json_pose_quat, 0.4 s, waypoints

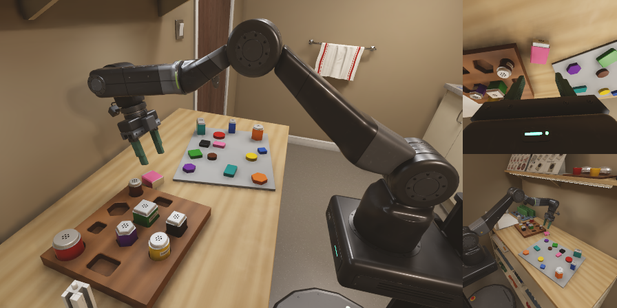R 709 -54 105, -33 6 -94, -20 -98 0, 63. Camera 384 537 497, 13 -86 -50, -98 -20 8
{"arm": {"position": [0.709, -0.054, 0.105], "rotation": [0.016, -0.980, 0.099, 0.171], "gripper": 0.063}}

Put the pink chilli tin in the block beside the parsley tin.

{"arm": {"position": [0.718, -0.060, 0.094], "rotation": [0.037, -0.964, 0.178, 0.196]}}
